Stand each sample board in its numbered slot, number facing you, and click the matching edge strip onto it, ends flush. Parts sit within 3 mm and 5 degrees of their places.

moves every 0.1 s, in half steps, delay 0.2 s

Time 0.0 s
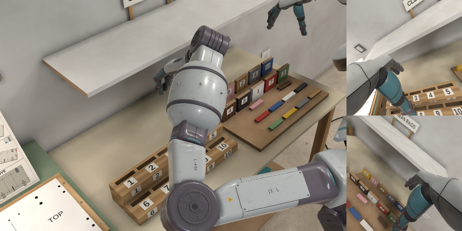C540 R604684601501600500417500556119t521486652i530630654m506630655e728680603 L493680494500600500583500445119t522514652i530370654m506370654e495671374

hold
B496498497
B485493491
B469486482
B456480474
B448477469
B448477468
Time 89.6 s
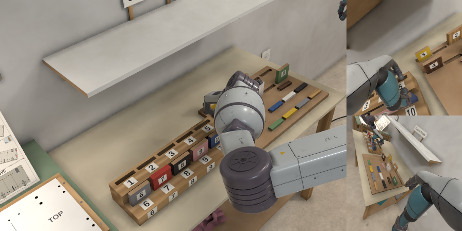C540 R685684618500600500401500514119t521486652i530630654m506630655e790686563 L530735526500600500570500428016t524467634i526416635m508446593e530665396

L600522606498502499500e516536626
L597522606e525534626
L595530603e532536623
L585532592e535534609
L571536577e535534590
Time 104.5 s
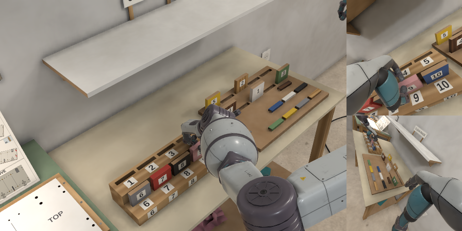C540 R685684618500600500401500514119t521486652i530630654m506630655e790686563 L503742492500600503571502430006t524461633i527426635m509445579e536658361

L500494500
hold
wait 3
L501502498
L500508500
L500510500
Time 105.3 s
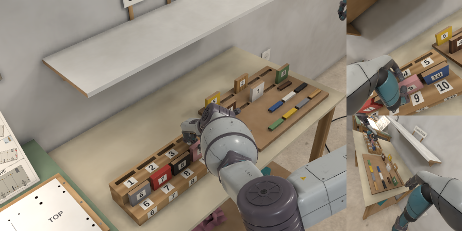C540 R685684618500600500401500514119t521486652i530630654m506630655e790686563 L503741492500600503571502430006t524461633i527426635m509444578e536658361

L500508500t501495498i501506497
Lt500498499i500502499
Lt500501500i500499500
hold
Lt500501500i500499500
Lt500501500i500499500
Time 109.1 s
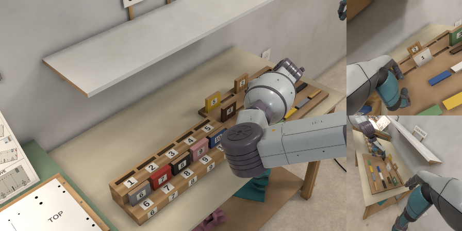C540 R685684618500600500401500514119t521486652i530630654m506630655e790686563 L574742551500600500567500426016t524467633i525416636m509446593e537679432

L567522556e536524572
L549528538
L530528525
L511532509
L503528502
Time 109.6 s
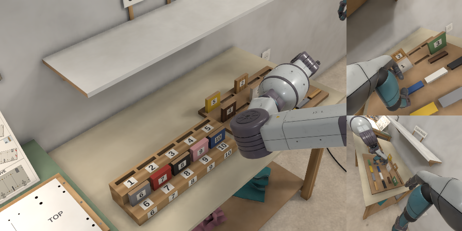C540 R685684618500600500401500514119t521486652i530630654m506630655e790686563 L591748565500600499567500426016t524467633i525416636m509446593e546685449

L501520498
hold
hold
hold
hold
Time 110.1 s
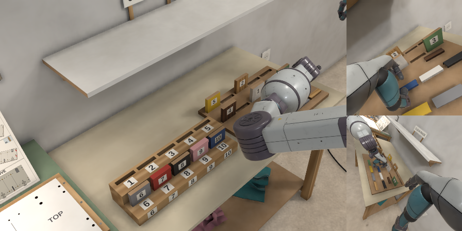C540 R685684618500600500401500514119t521486652i530630654m506630655e790686563 L592753565500600500567500426016t524467633i525416636m509446593e547688448

L498510499
L498520499
L498530499e503508499
L499530502t500499500i500502500
L499528502t500495500i501505500
L500522500i501505500
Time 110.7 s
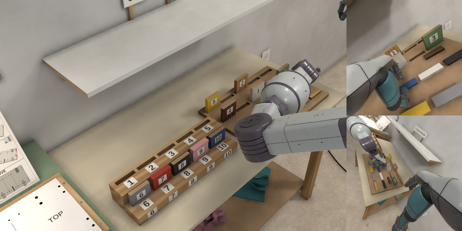C540 R685684618500600500401500514119t521486652i530630654m506630655e790686563 L591757565500600500567500426016t524467633i525417636m509446593e547690448

L500512500i501505500
Li500505500
Lt500499500i500505500
Lt500498500i500505500
Lt500500499i500501499
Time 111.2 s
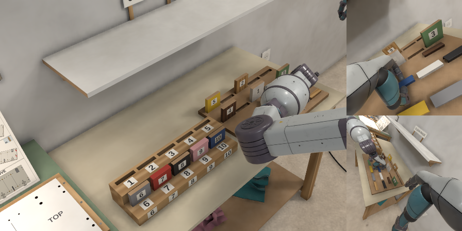C540 R685684618500600500401500514119t521486652i530630654m506630655e790686563 L591760566500600500567500426008t524463633i527423635m509446593e548691448

Lt501498498i501502498m500500497
Lt501496498i501503498m500501496
Lm500500496
L500496500t500495499i500505499m500500496
L500492500m500500496
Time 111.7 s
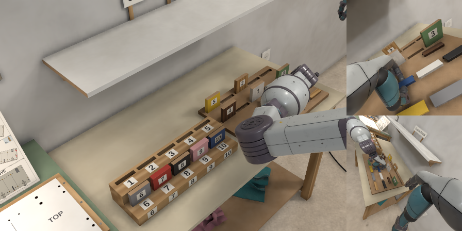C540 R685684618500600500401500514119t521486652i530630654m506630655e790686563 L591761565500600500567500426006t524462632i527426634m509446589e548691448

L500482500m500500496
L500476500t501494498i501506498m500500496
L500474500m500500496
L500476500e494484503
L500484500m500499497
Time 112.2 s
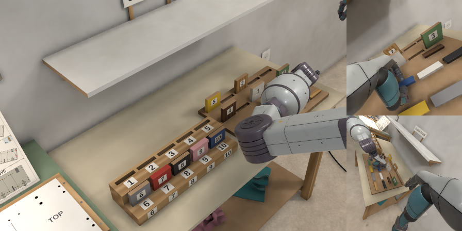C540 R685684618500600500401500514119t521486652i530630654m506630655e790686563 L591758565500600500567500426005t524462633i527426635m509446584e548690448

hold
hold
hold
L493488496
L483476485
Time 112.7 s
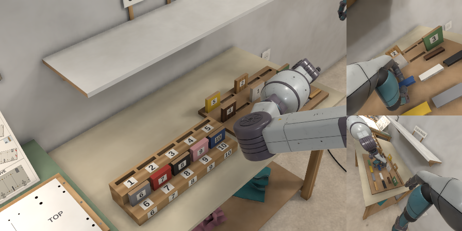C540 R685684618500600500401500514119t521486652i530630654m506630655e790686563 L591754565500600500567500426006t524462633i527426635m509445579e547688448

L462468470
L441470454e463470441
L424472439e458466422
L417472432e458466410
L413476428500498500500e464468404
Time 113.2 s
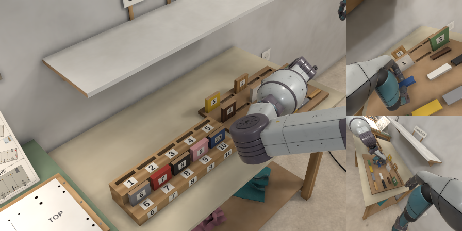C540 R685684618500600500401500514119t521486652i530630654m506630655e790686563 L583748559500600500567500426006t524462633i527426635m509445579e540682437

L413476430502496501500e469468403
L413476430e474466403
L413476430502496501500e478466403
L412474429e483464404
L412474429502496501500e489464405
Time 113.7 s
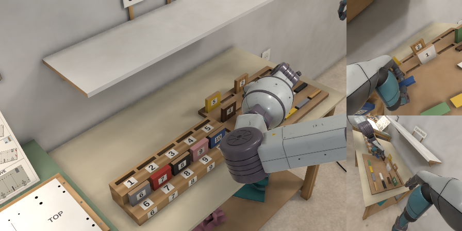C540 R685684618500600500401500514119t521486652i530630654m506630655e790686563 L561742541499600501568502427006t524462633i527426635m509445579e532674412

L414472429e492464407
L416470430502496501500e496462409
L415472431e500462414
L416472434e504462419
L426484440e507470430
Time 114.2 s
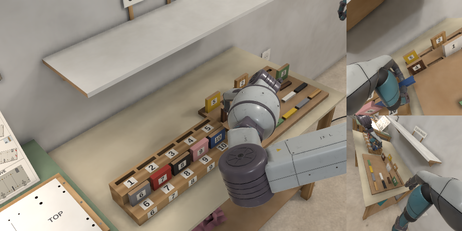C540 R685684618500600500401500514119t521486652i530630654m506630655e790686563 L541736524498600503570503429006t524462633i527426635m509445579e530667393

L441494451e508480444
L460508469e506492466
L476520481
L491528492
L497530498
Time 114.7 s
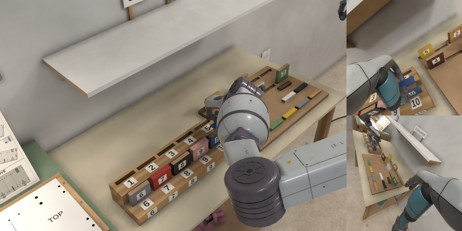C540 R685684618500600500401500514119t521486652i530630654m506630655e791686563 L523733511498600503571504429006t524462633i527426635m509445579e532661376

L500520500
L500508500
hold
hold
hold
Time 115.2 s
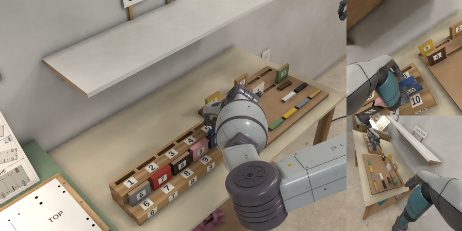C540 R685684618500600500401500514119t521486652i530630654m506630655e790686563 L523738510498600503571504429006t524462633i527426635m509445579e532662376

L502506501499500502500
L501510503
L502512501
L500512500
L500512500
L500510500
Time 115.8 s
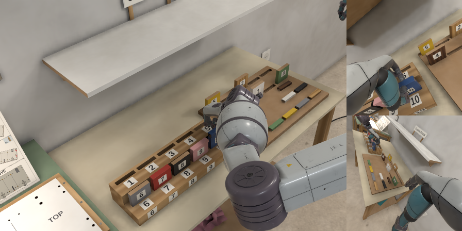C540 R685684618500600500401500514119t521486652i530630654m506630655e790686563 L523739510497600502571504429006t524462633i527426635m509445579e532663377

L500508500t501495499i501506497m500499499
L500508500
hold
hold
hold
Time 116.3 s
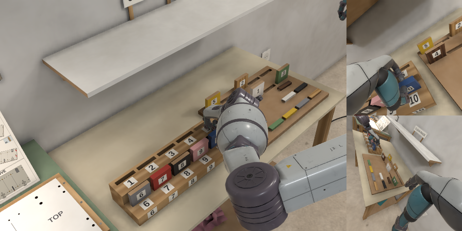C540 R685684618500600500401500514119t521486652i530630654m506630655e790686563 L523742510497600502571504429006t524462633i527426635m509444578e533665377

Lt502489496i502511495m500501502
L500502500t503481491i504518489
L500504500t504476488i505522486
L501508498t503476488m500500499
L501514498t503475488i505523486m500499499
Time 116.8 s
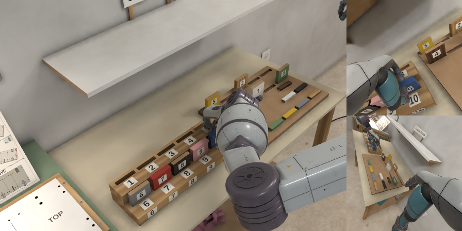C540 R685684618500600500401500514119t521486652i530630654m506630655e790686563 L523742510497600502571504429005t524461633i527427635m509445580e533665377

L501522498
L501532498e500506504
L501538498
L500540500
hold
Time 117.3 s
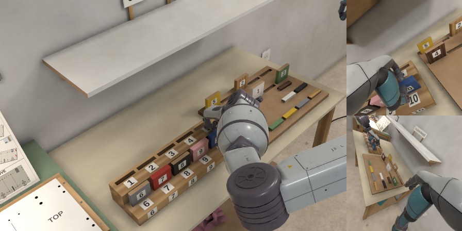C540 R685684618500600500401500514119t521486652i530630654m506630655e790686563 L523743510496600503571505429004t524460632i527427634m509444579e532665377

L501518498
L501506498t504478491i504522489m500500499
L498496499
L500488500
L500486500500500500500
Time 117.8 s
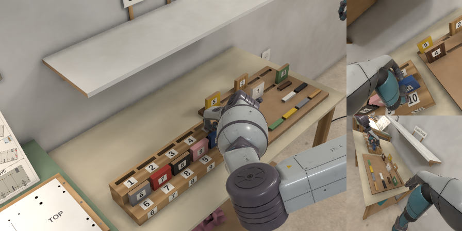C540 R685684618500600500401500514119t521486652i530630654m506630655e790686563 L523743510497600503571504430004t524460632i528427634m509444579e532665377

L500486500
L500492500t504477488i504523486
hold
hold
hold
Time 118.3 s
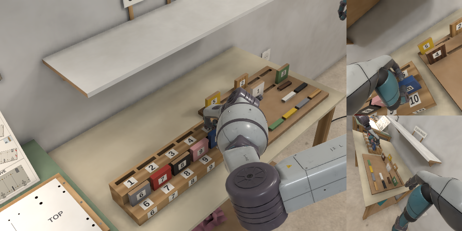C540 R685684618500600500401500514119t521486652i530630654m506630655e790686563 L523741510497600503571504430004t524460632i527427635m509444578e532664377

hold
L501502498
L501506498
L500510500
L500512500t503482492i504518491
Lt501494497i501507497
Lt500501500i500501500
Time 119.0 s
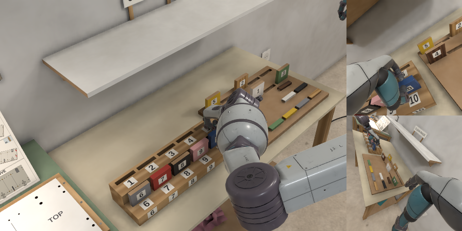C540 R685684618500600500401500514119t521486652i530630654m506630655e790686563 L523742510497600503571504430004t524460632i527427635m509444578e533665377

Li500499500
hold
Lt500500499i500499499
Lt501502499i500498499
Lt501507501i499492500m500501504
Lt501509502i499490500m500502508
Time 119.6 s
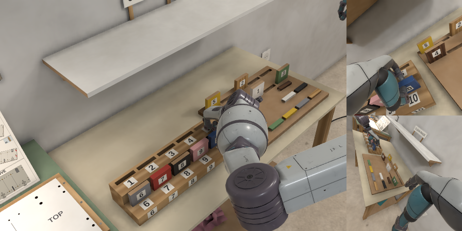C540 R685684618500600500401500514119t521486652i530630654m506630655e790686563 L523743510497600503571504430008t523462633i527425635m509444578e533665377

Lt500504501i499493500m500502509
Lt500499500i500498500m500500509
hold
Lm500499504
L500498500t500499500
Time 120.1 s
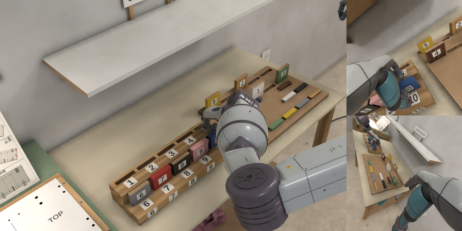C540 R685684618500600500401500514119t521486652i530630654m506630655e790686563 L523743510497600503571504430018t524469634i526415635m509446588e533665377

L500494500
L500480500
L502470501
L510468506e495484504
L521478512e495490513
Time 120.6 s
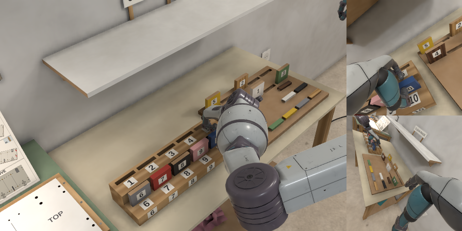C540 R685684618500600500401500514119t521486652i530630654m506630655e790686563 L523740510497600503571504430017t524468634i526416635m509445592e532664376

L542486527e494502529
L561494538e494514545
L580500550e494522561
L590508556e496530574
L597510560498502499500e498534582
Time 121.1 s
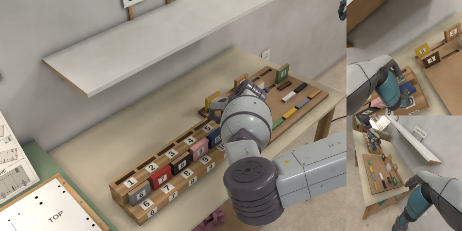C540 R685684618500600500401500514119t521486652i530630654m506630655e791686563 L532736516497600503571504430017t524468634i526416635m509445592e531665384

L597512560e500534586
L596514557498502499500e504534588
L596512557498504499500e509532591
L596512557e513532591
L595512559498504499500e517532594
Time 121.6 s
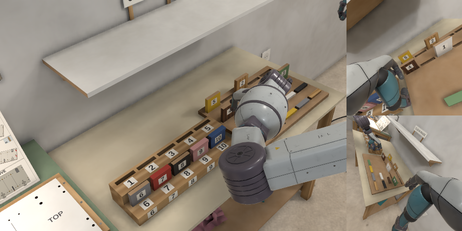C540 R685684618500600500401500514119t521486652i530630654m506630655e790686563 L557739531498600502570503429017t524468634i526416635m509445592e532674406

L596512557e523532595
L596510557498504499500e527530595
L595508559e532528595
L596512557499502497500e535528598
L598508558499502497500e539528595
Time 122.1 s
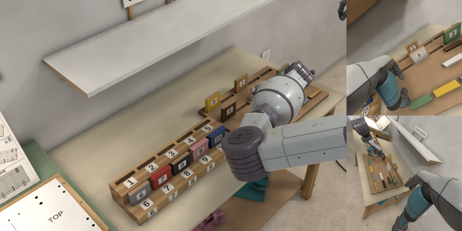C540 R685684618500600500401500514119t521486652i530630654m506630655e790685563 L579741544499600501568501427017t524468634i526416635m509445592e536680425

L596508557e545526594
L598508558500502500500e552524593
L595512556e554524590
L588514552e554524581
L574518544e549522566
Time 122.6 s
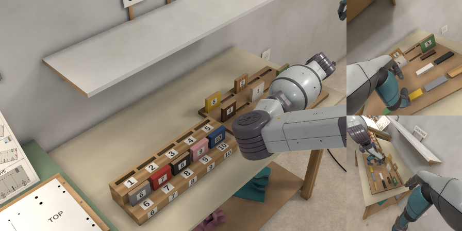C540 R685684618500600500401500514119t521486652i530630654m506630655e790686563 L606744560500600500567500426017t524468634i526416635m509445592e550688454

L552522531
L532526517
L512530507
L503528502
L498520499
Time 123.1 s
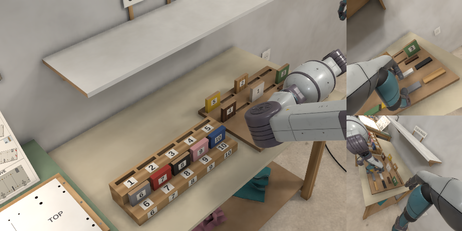C540 R685684618500600500401500514119t521486652i530630654m506630655e790686563 L621749568500600500567500426017t524468634i526416635m509445592e559693464

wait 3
L500500500
hold
hold
L500510500
L502520501
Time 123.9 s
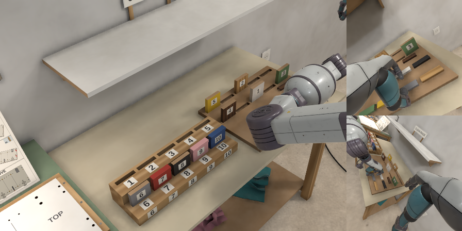C540 R685684618500600500401500514119t521486652i530630654m506630655e790686563 L621753568500600500567500426017t524468634i526416635m509445592e559694464

L503530499e504508498
L500530500t500499500i500501500
L500528500t500496499i500505500
L500524500
L500514500t500496500i500505500
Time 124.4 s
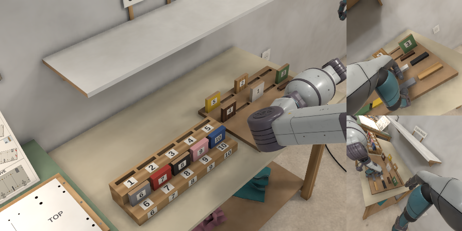C540 R685684618500600500401500514119t521486652i530630654m506630655e790686563 L621759568500600500567500426015t524466633i526418635m509445592e560696463

Li501505500
hold
Lt500498500i500504501
Lt500502500i500499501
Lt500500499i500501500
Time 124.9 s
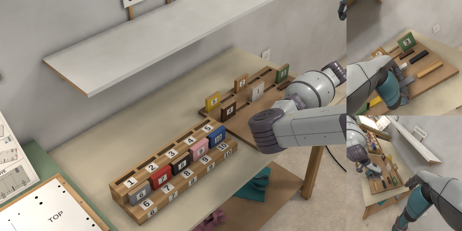C540 R685684618500600500401500514119t521486652i530630654m506630655e790686563 L621760568500600500567500426007t524462633i527424635m509445592e561697463

Lt500498498i500502499m500500497
Lt501496498i501504498m500501496
L501498498m500500496
L501492498t501495499i501505499m500500496
L500482500m500500496
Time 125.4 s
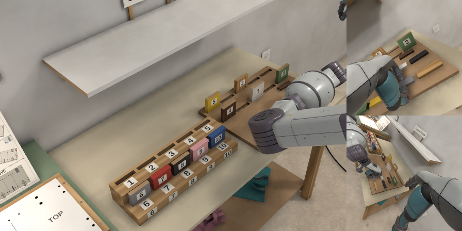C540 R685684618500600500401500514119t521486652i530630654m506630655e790686563 L621761568500600500567500426006t524462632i527425634m509446589e561697463

L500476500t500495499m500500496
L500474500i500505499m500500496e493484508
L500476500t500495498m500500496
Li501505498m500500496
L500494500
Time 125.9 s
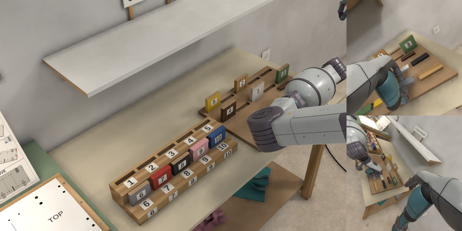C540 R685684618500600500401500514119t521486652i530630654m506630655e790686563 L621755568500600500567500426006t524461633i527426635m509445582e559695464

Lm500499498
hold
L498498499
L490490494
L475482483
L454476468
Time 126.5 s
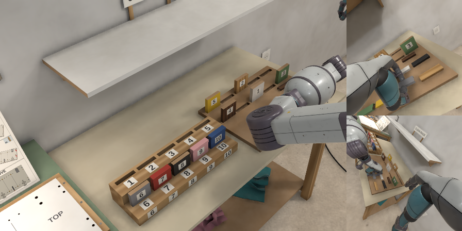C540 R685684618500600500401500514119t521486652i530630654m506630655e790686563 L620754568500600500567500426006t524461633i527426635m509444579e558694463

L433474451e449474437
L412470436e436464416
L399468427e432460399
L392470420e435460385
L390472419e443458380
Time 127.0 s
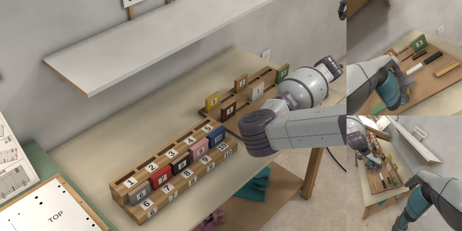C540 R685684618500600500401500514119t521486652i530630654m506630655e790686563 L605747557500600501567501426006t524461633i527426635m509444579e545687446

L389472420e449456377
L389474420500498500500e457456377
L390476419e467454376
L387478419e475454374
L387476419500498500500e483452376
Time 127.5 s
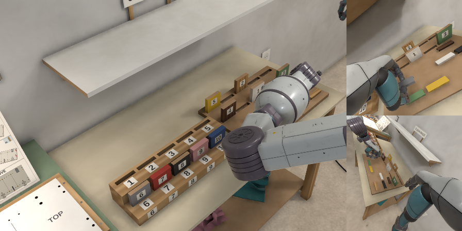C540 R685684618500600500401500514119t521486652i530630654m506630655e790686563 L580741539500600501567501426006t524461633i527426635m509444579e535679421

L387478419e491452378
L390478419501496503500e499452381
L388482418e505454385
L388484418e511456388
L387484419500498500500e515458395
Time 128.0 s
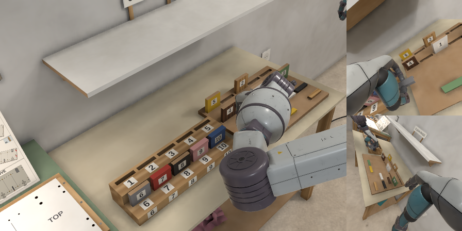C540 R685684618500600500401500514119t521486652i530630654m506630655e790686563 L548735516498600501569502427006t524461633i527426635m509444579e531664383

L387482419502496501500e520458403
L387484419e522460411
L388488418502498501500t502495499i501506497e526464418
L388488418502498501500e526468425
L386488418e525470434
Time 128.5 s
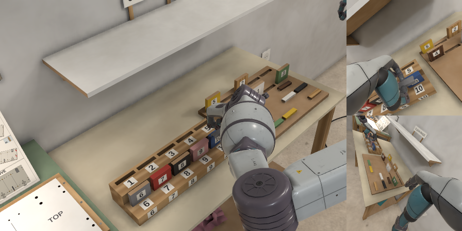C540 R685684618500600500401500514119t521486652i530630654m506630655e790686563 L519731495498600502570503429006t524461633i527426635m509444579e536654359

L387492419502498501500e525474443
L387492419e523480453
L388496418502498501500e520482463
L387500417e517484468
L386500418e512484477
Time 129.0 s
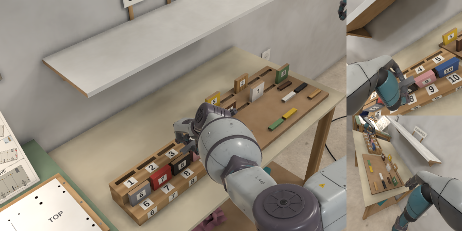C540 R685684618500600500401500514119t521486652i530630654m506630655e790686563 L491728475497600503571504429006t525462633i527426635m509444579e542648345

L387504419
L394510424
L407514433
L424520444499498502500
L448524462
